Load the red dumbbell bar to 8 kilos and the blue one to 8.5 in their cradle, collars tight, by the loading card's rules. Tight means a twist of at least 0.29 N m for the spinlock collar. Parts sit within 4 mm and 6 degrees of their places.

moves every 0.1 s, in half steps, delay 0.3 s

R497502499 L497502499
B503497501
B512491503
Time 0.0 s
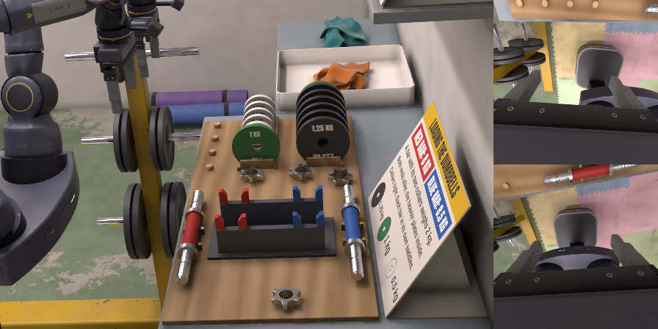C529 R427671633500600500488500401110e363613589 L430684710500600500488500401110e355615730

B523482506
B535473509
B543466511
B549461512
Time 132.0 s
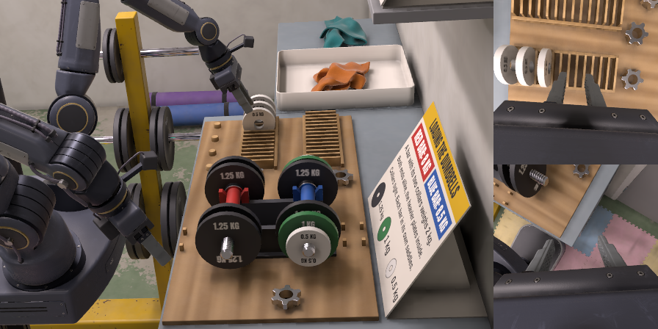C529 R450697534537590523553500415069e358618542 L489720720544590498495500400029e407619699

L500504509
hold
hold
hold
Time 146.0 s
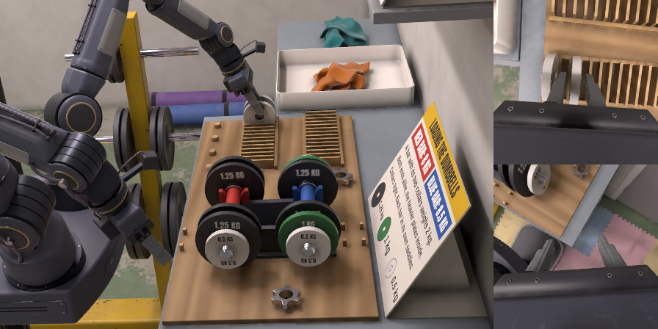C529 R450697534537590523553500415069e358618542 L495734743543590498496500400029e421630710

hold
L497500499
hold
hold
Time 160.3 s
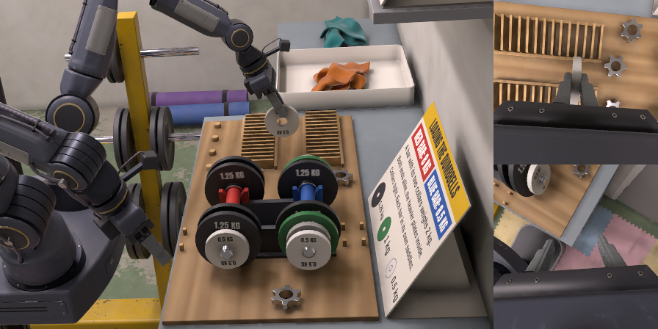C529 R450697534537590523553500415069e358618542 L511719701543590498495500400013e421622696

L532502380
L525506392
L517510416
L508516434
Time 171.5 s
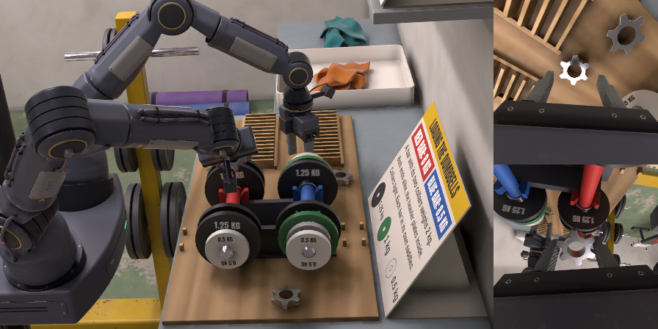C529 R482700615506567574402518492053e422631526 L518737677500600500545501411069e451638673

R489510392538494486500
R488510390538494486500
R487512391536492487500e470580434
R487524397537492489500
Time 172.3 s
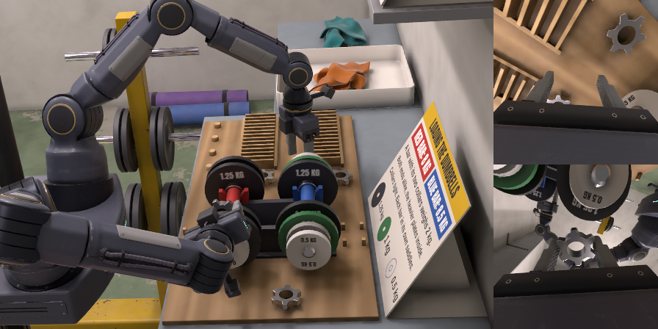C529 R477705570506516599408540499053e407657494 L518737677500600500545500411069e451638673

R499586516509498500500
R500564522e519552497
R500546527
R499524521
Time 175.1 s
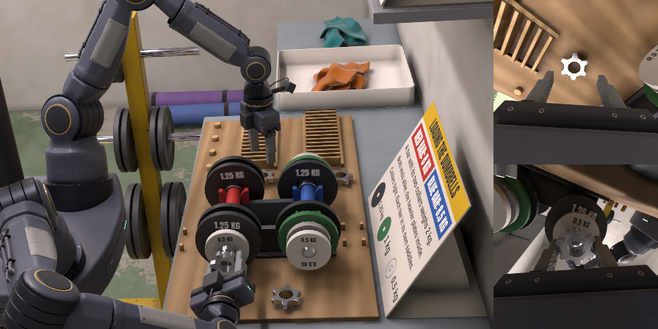C529 R477730569505500600410543504053e413687487 L495733673500600500548500412069e434624675

hold
hold
L501516502500498500500
L501530502500496500500
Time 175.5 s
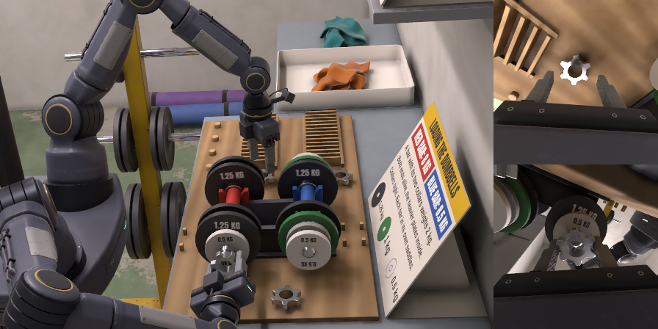C529 R477729569505500600410543504053e413687487 L495737673500600500548500412069e437626674

L498542501501496502500
L496544502
L498540501
L499532503
L498520501
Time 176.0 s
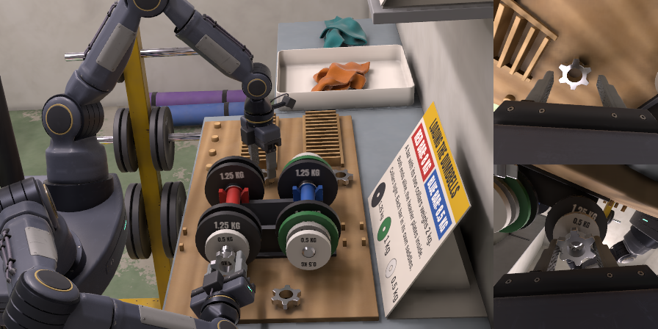C529 R477730569505500600410543504053e413687487 L495742673500600500550500413069e440628674

hold
hold
L498500501499500498475
hold
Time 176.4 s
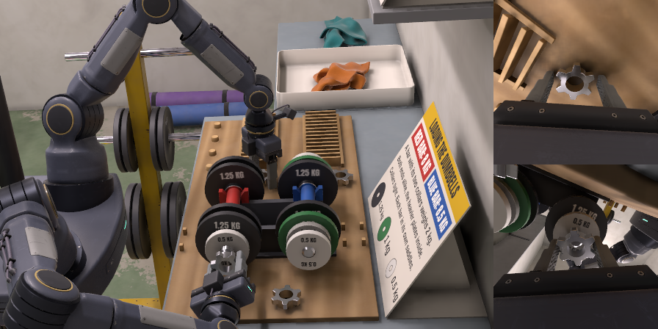C529 R477730569505500600410543504053e413687487 L495749674499600500550501413069e444631673

hold
hold
hold
L499502503
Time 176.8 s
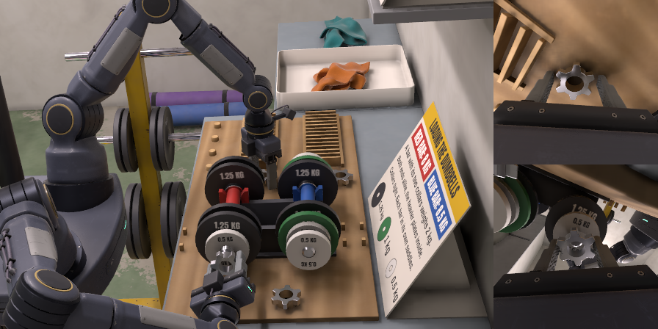C529 R477729569505500600410543504053e413687487 L495749673500600500550500413063e444631673

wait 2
L499470503
L498436501498498501500
L493418499490488503500
L487426500479478508500
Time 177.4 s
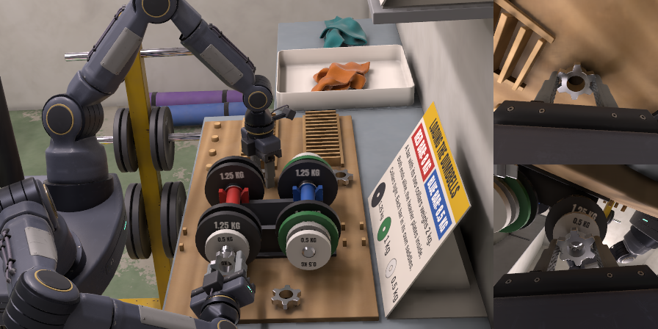C529 R477730569505500600410543504053e413687487 L495749673500600500550500413052e444631673

L482446500464464513500
L479468499454456516500
L477480498449452518500
L478482495450454520500
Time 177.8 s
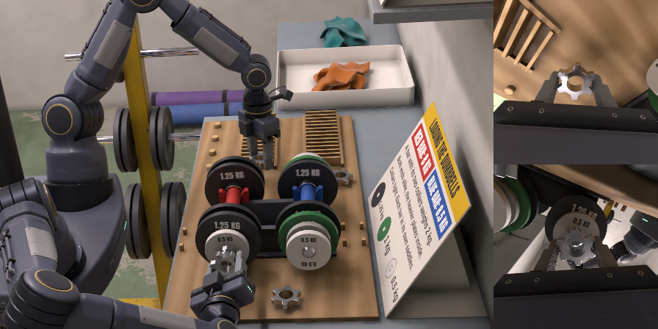C529 R477729569505500600410543504053e413687487 L494735673498600493557495418052e436625677

L478482491447458524500
L479482488446462526500e514522538
L480486486443468530500
L480488481441472533500
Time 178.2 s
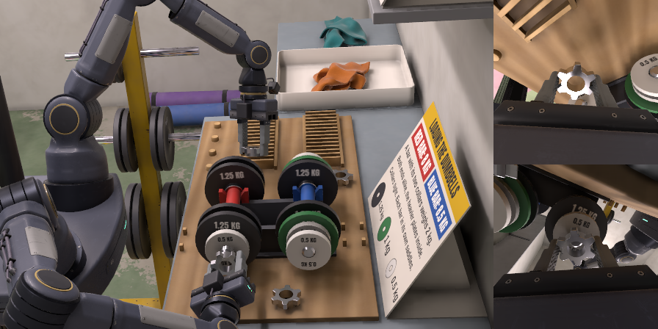C529 R477729569505500600410543504053e413687487 L490729673494593463578482440052e434626688

L480488481442476535500
L480486483440478536500
L482486482442480535500
L484490481442480533500
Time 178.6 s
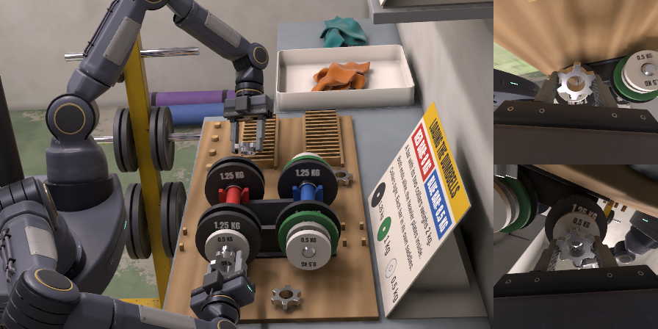C529 R477729569505500600410543504053e413687487 L486726669491567426595483473052e438633696

L487508473444484527500
L490530465448488521500
L492536461464494513500
L494528465480498505500
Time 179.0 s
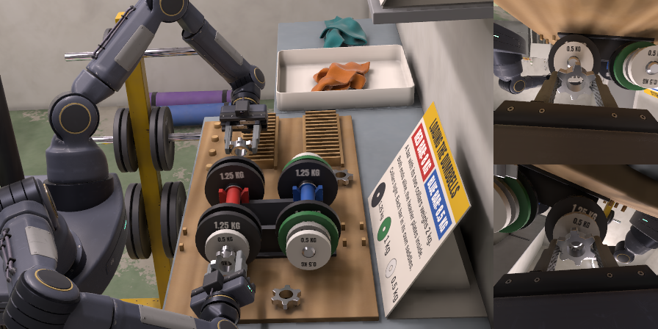C529 R477729569505500600410543504053e413687487 L483723665491528405600500491052e444644705

L496516478
hold
hold
L498500501
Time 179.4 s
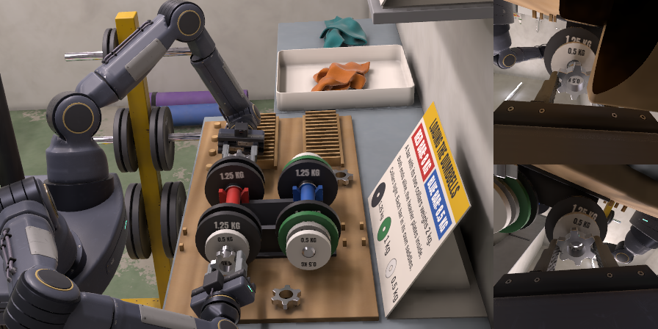C529 R477729569505500600410543504053e413687487 L481728658495501400599509495052e452658709

R498500501
R497498504 L496500495
R496494506 L494500492499502498500
R495494509 L493498490
R497498512 L495500489
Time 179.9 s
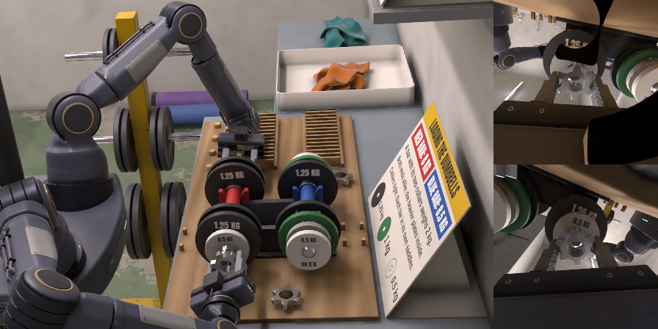C529 R477729569505500600410543504053e413687487 L481729657495501400599509495052e452658709

R498500514 L497500488
R500500513 L497500488
R499500512 L497500488
R497500512 L498500487
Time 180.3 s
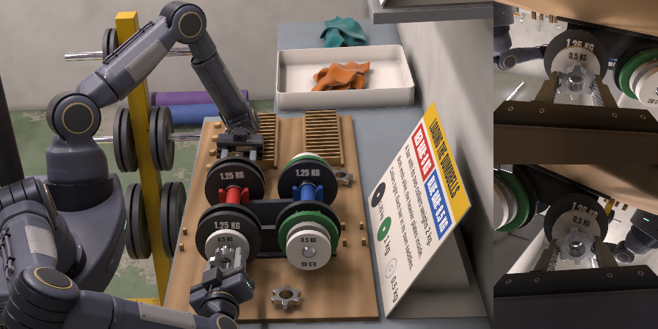C529 R476729571505500600410543504053e413686487 L480729655494500400599508495052e452658708

R497500512 L498500487
R499500512 L497500488
R500500513 L497502490
R498500514 L497502490
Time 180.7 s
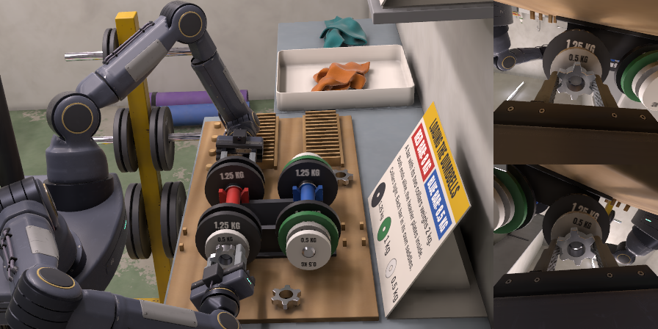C529 R476729573505500600410543505053e414687488 L480729653494500400599508494052e453658708

R498500514 L498502487
R499500512 L497500486
R498500514 L497500486
L497500490
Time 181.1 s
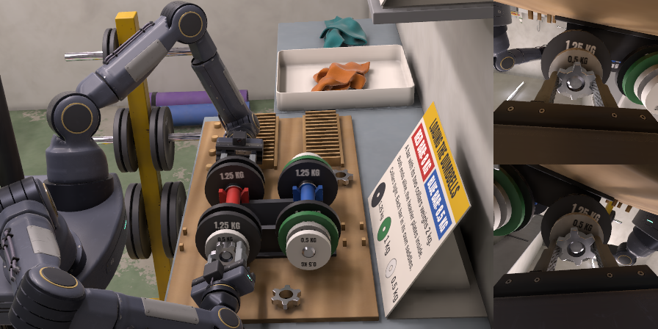C529 R477728576505500600410543504053e415687488 L480729650494500400599508494052e453658707

R498500505
hold
hold
hold
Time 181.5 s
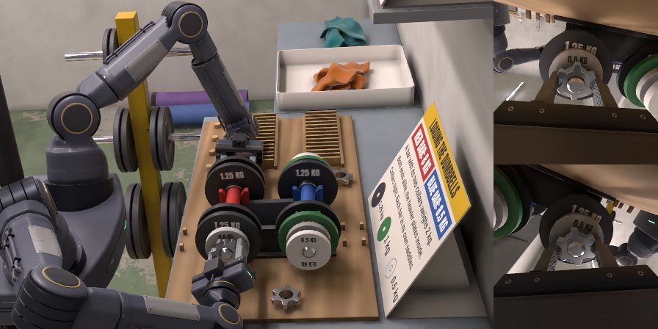C529 R477728578505500600410543504053e416687488 L480729648495500400600508495052e453657706

R497500504
R497500504503500519500 L496500497498500483500
R497500504503500552500 L497500495496500451500
R499500503505500578500 L497500495495500422500
R499500503506500584500 L497500495495500413500
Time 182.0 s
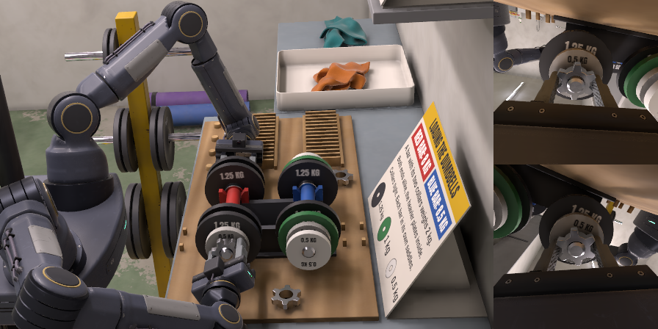C529 R477729578505500600409542504052e416687488 L480729648495500400600508495052e453657706

R499500503506500584500 L498500496495500413500
R499500503506500584490 L498500496495500413500
R499500503505500587500 L498500496494500411500
R499500503505500587500 L497500495494500411500
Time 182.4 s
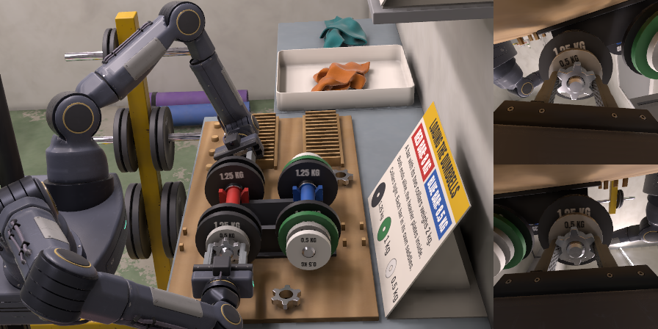C529 R477729579505500600401491505052e420681491 L480729648495500400590458495052e452658709

R499500503505500587500 L497500495494500411500
R499500503506500584500 L497500495495502413500
R499500503505500587500 L498500496494502411500
R499500503506500584500 L498500496495500413500
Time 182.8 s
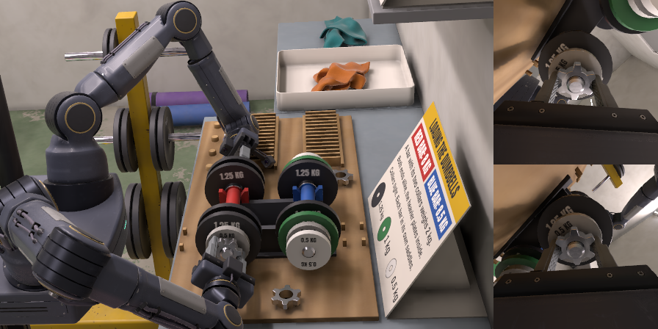C529 R477729579505500600424435504052e425674495 L480729648495500400550413497052e449659714

R499500503505500569500 L498500496496500428500
R499500503502500537500 L498500496498502463500
hold
hold
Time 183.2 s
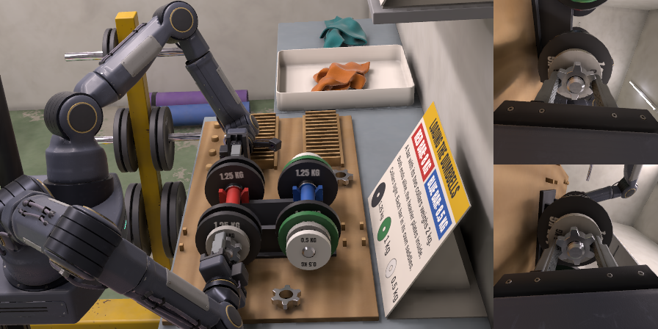C529 R477729579505500600473404501052e429669500 L480729648495500400492400500052e447661718

R499500503501500497515 L498500496499500498515
hold
hold
hold
hold
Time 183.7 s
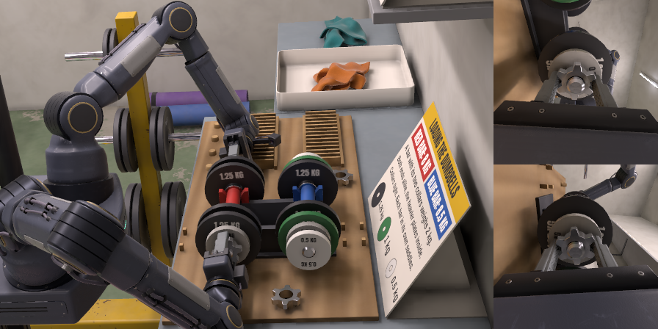C529 R477729579505500600483401501052e430667501 L480729648495500400482402501052e446662720

hold
R497502499499500494500 L498502501502500508500
R497502499497500457500 L498502501503500543500
R497502499494500416500e478518477 L498502501505500582500
R497502499495500394500 L498502501504500605500
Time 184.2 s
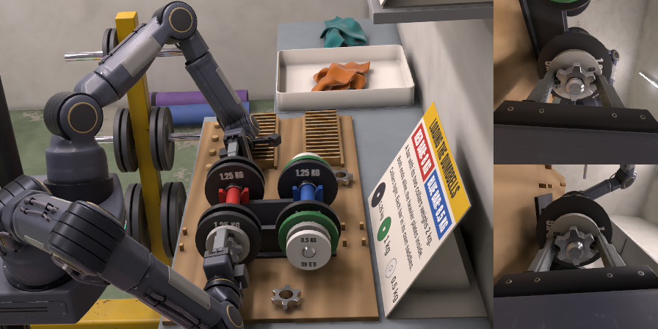C529 R477728579505500600482402501067e430668501 L480728647495500400482402501067e446662720

R499502498495500389500 L498502501505500611500
R499502498494500387500 L498502501506500613500
R497502499495500389500e472534476 L498500501505500611500
R497500499496500391500 L498500501504500609500
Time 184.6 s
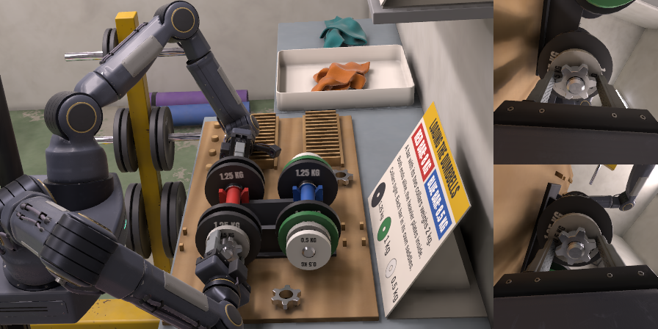C529 R477729579505500600439420503067e427671497 L480729647495500400529404498067e448660716

R497500499496500391500 L498502501505500611500
R499502498495500389500e469542477 L498502501505500611500e514486469
R497502499494500387500 L498502501505500611500
R499502498495502389500 L498502501505500611500
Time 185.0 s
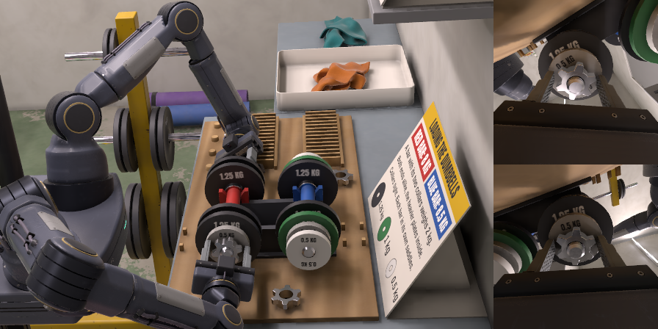C529 R477729579505500600401487505067e422679492 L480729648495500400589454495067e451659711

R498500501496500391500 L498502501507500610500
R498502501495500389500 L498500501505500611500
R497502499493500390500e473556491 L498500501504500609500
R497502499494500392500 L499502503506500608500
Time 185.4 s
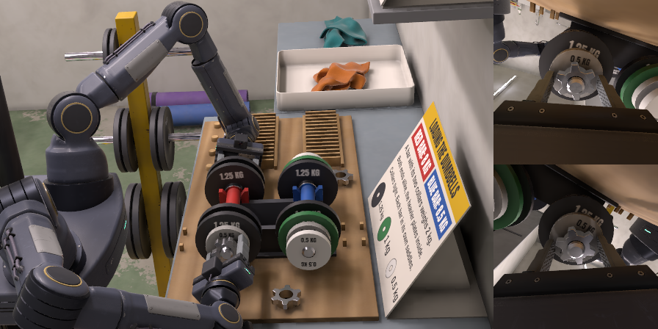C529 R477729579505500600421561504067e415688488 L480729648495500400595530495067e454657706

R499500498495500398500 L499502503505500602500
R499502498496500433500 L498502501504500567500
R498502501
R498502501500500496500 L498502501500500504500
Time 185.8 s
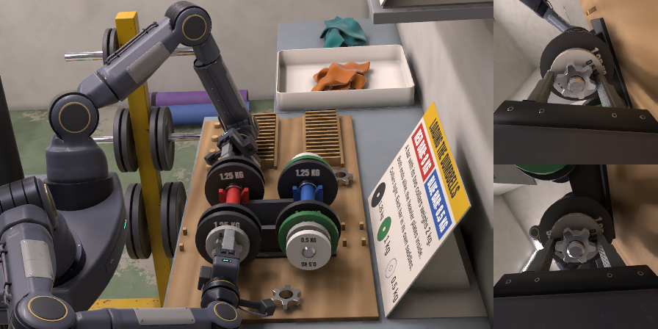C529 R477729579505500600478598501067e410700486 L480728648495500400554584497067e456657701

R496500502500500500477 L498502501500500500477
R498500501
hold
hold
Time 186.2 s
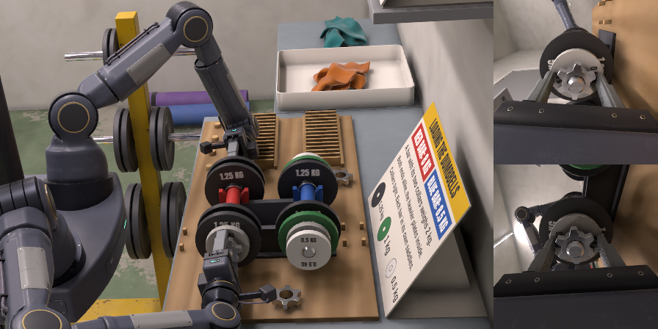C529 R477729578505500600518598499067e408705486 L480729648495500400517598499067e457656699

hold
hold
R498502501502500508500 L498502501499500494500
R498502501503500543500 L498502501497500457500e494496501
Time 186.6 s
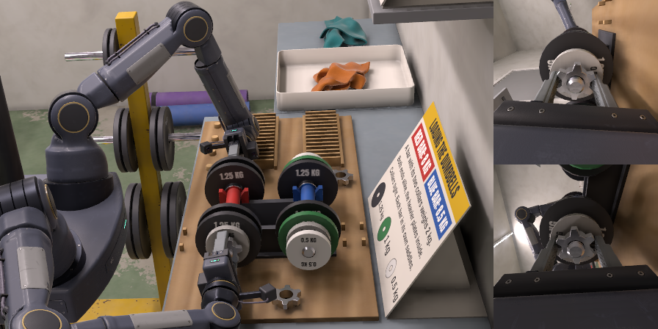C529 R477729578505500600518598499054e408705486 L480729648495500400517598499053e457656699

R499502503506500584500 L498502501494500416500
R499502503506500608500 L498502501494500392500
R499502503506500613500 L498502501494500387500
R499502503505500611500e525442510 L498502501495500389500
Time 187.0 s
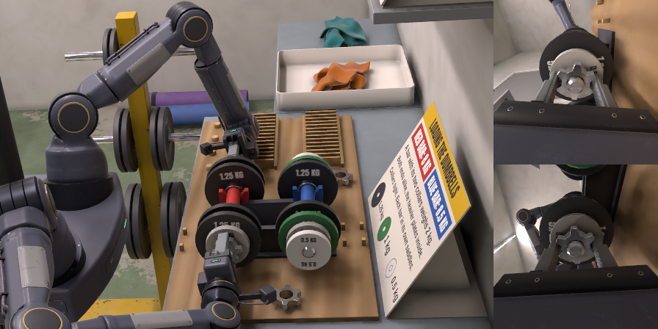C529 R477729578505500600507600500052e408703486 L480729648495500400528596499052e457657700

R499502503507500610500 L498502501493500390500
R499502503506500613500 L498502501494500387500
R499502503506500608500 L498502501493500390500
R499502503505500611500 L498502501493500390500
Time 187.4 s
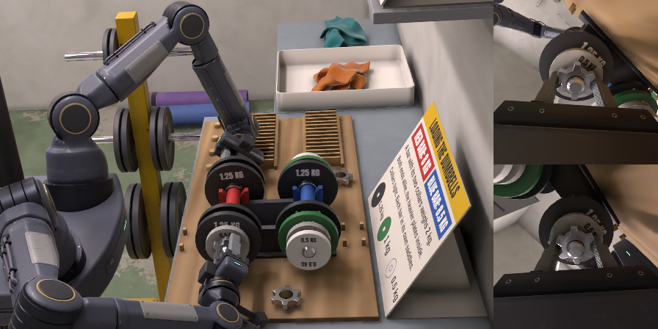C529 R477729579505500600436577503052e414691487 L480729648495500400586550496052e454657704

R499502503505500611500e527452523 L498502501494500387500e485502519
R499502503506500613500 L498502501494500387500
R499502503505500611500 L498502501493500390500
R499502503505500611500 L498502501493502390500
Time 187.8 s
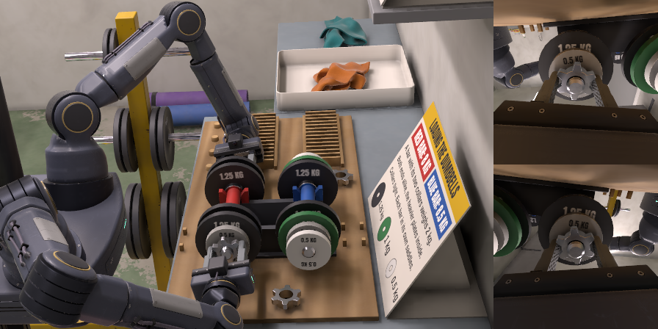C529 R477729579505500600401509505052e420681491 L480729647495500400597474495052e452658710

R499502503506500608500e523464524 L498502501493502390500
R499502503505500611500 L498502501494500387500
R499500503506500604515 L498502501495500394515
R498500501505500569500 L498502501497500430500
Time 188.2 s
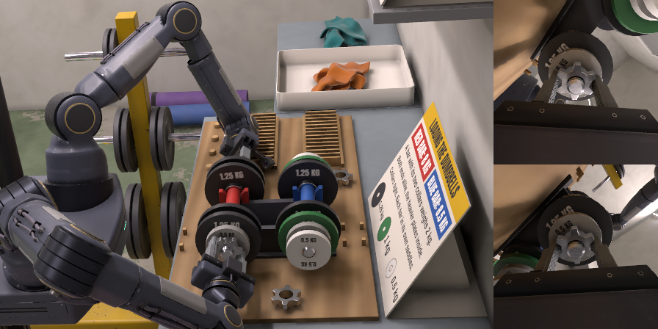C529 R477729579505500600424436504052e426673496 L480729647495500400550414497052e449660714

hold
R498502501500500504500 L498502501500500496500
hold
L498500501
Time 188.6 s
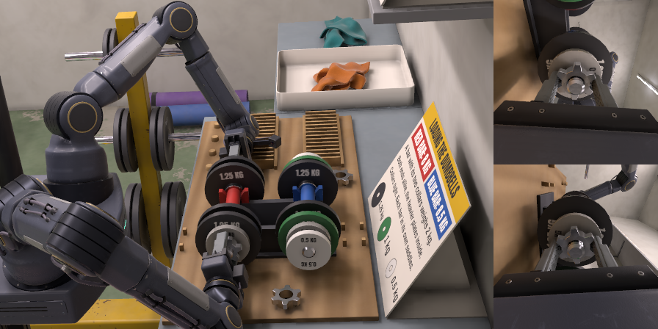C529 R477729579505500600481402501056e430667501 L480729647495500400484401501053e446662719

R498502501500500491500 L498500501500500509500
R498502501498500454500 L498500501501500544500
R497502499496500415500e478518477 L497500499503500583500
R497500499495500394500 L497502499505502606500
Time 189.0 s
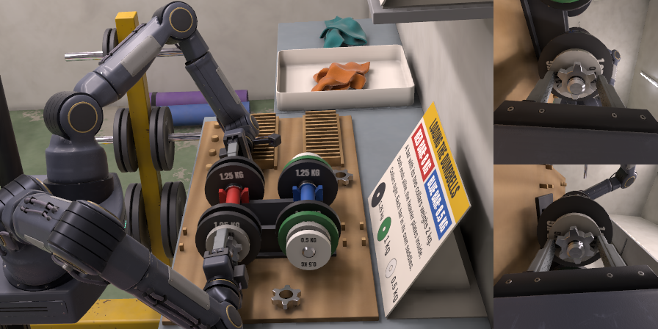C529 R477729579505500600483401501067e431667501 L480729647495500400482402501067e446662720

R499502498495500389500 L499502498505502611500
R498502501493500390500e472528476 L500502500505500611500
R497502499495500389500 L498502501507500610500
R497500499495500389500 L497502499507500610500e513482467
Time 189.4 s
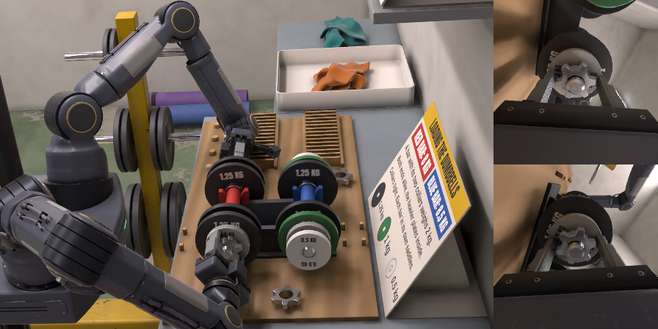C529 R477729579505500600447415502067e427671498 L480729647495500400521402499067e448661716

R499500498495500389500 L497500499505500611500
R500502500494500392500 L498502501504500609500
R498502501495500389500e470544479 L498502501505500611500
R498502501494500387500 L500502500506500613500
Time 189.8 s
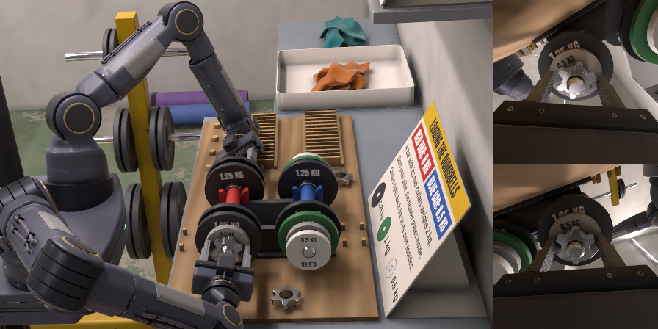C529 R477729579505500600401488505067e422678493 L480729647495500400589454495067e451658711

R497500499495500389500 L497500499505500611500
R498500501495500389500e470556484 L498500501505500611500
R498502501496500391500 L498502501507500610500
R497502499495502389500 L498502501507500610500
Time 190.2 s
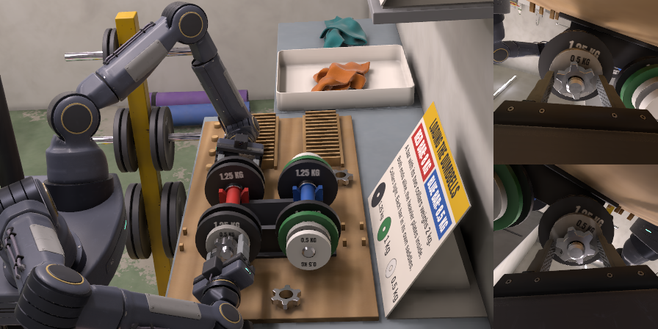C529 R477729579505500600421561504067e416688488 L480729647495500400595530495067e454657705

R497502499495502398500 L497502499505500602500e510492471
R498502501495500431500 L498502501502500568500
L500502500501500529500
L498502501
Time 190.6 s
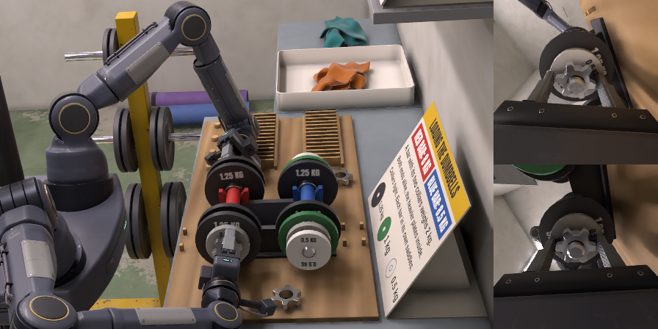C529 R477729579505500600487599501067e410700486 L480729647495500400546589498067e456656701

R498500501500500500477 L498502501500500500477
hold
L498500501
hold
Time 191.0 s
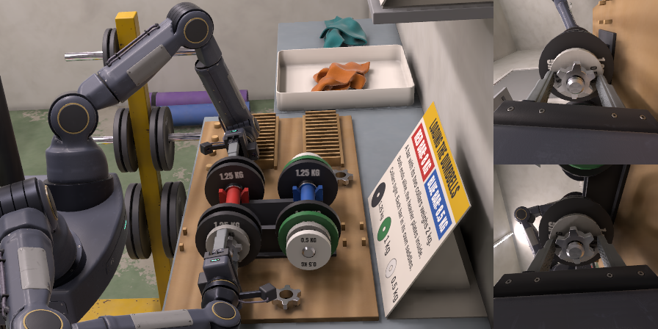C529 R477729579505500600517598499067e408705486 L480729647495500400517599499067e457657698

hold
hold
R498504501502500508500 L498502501500500491500
R496504502501500544500 L498502501499500456500
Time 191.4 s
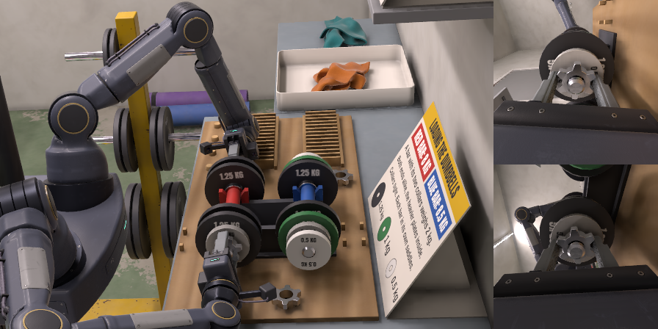C529 R477728579505500600518598499054e408705486 L480729647495500400517599499056e457657698

R496502502504500585500 L497502499496500415500
R496502502506500608500 L499502498494500392500
R496502502505500611500e529438510 L499502498495500389500
R496502502505498611500 L497502499494500392500
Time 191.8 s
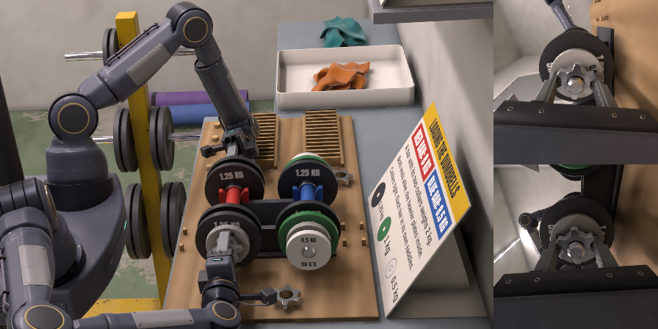C529 R477728579505500600499600500053e409703486 L480729647495500400536593498052e457657699

R496502502506498613500 L497502499495500389500
R496502502506500613500 L497502499494500387500
R496500502505500611500e528448520 L497502499493500390500e487500520
R496500502506500613500 L497502499493500390500
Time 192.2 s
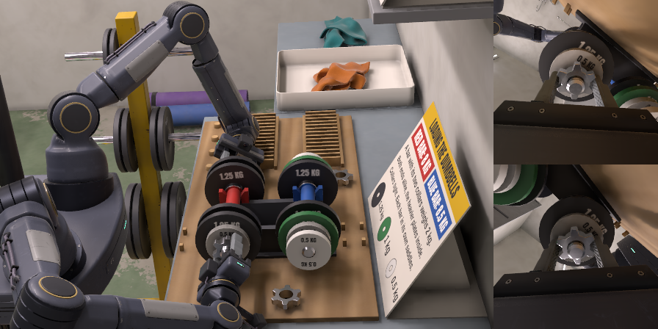C529 R477729579505500600436577503053e414691487 L480729647495500400586550495052e455657704

R496500502506500613500 L499502498492500388500
R496500502507500610500 L497502499493500390500
R498500501506500613500 L497502499494500387500
R499500503506500613500e527462527 L497502499494500387500
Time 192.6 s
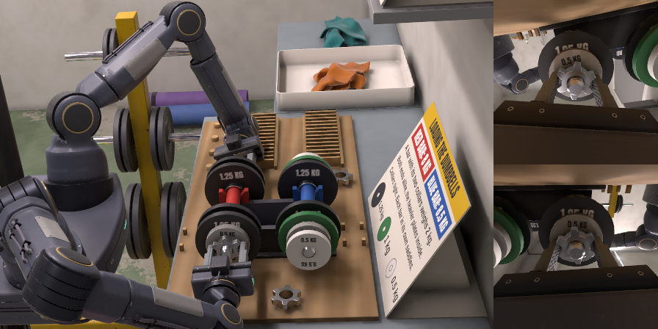C529 R477729579505500600400499505053e420681491 L480729647495500400593465495052e452658709

R499500503506500613500 L497502499495500389500
R499500503507500610500 L497502499493502390500
R498500501505500602500 L497502499494502396500e488506517
R500500500504500567500 L497502499496500433500
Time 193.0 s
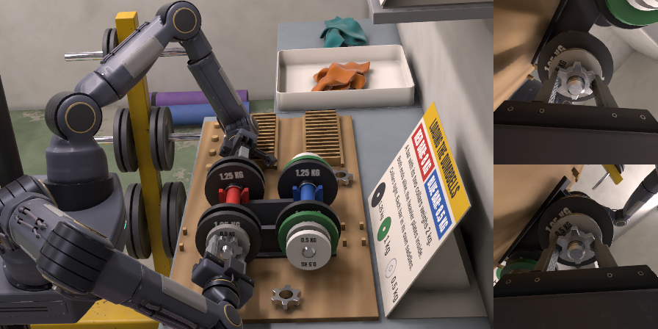C529 R477729579505500600431428504053e426672497 L480729647495500400540408498052e449660715

R498502501 L498502501498500472490
hold
hold
R498502501500500500490
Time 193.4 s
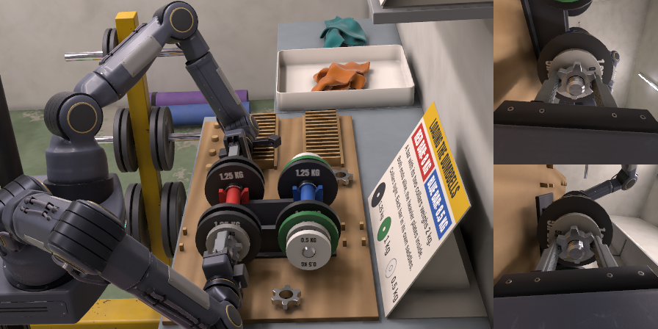C529 R477729580506500600481402501052e430667501 L480729647495500400484401501052e447662718

hold
hold
R498502501500500500515 L498502501500500500515
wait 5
R498500501499500476500 L497500499501500524500
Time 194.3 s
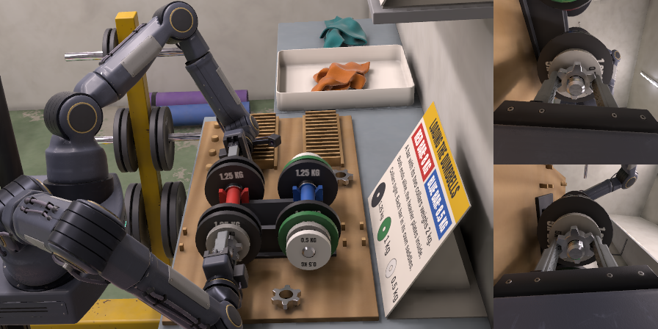C529 R477729580506500600483402501058e431667502 L480729647495500400482402501061e447662719

R498500501497500435500 L497500499503500565500
R499502498495500402500e477522476 L499500498505500596500
R497502499495500389500 L500502500504500609500
R497502499495500389500 L500502500505500611500
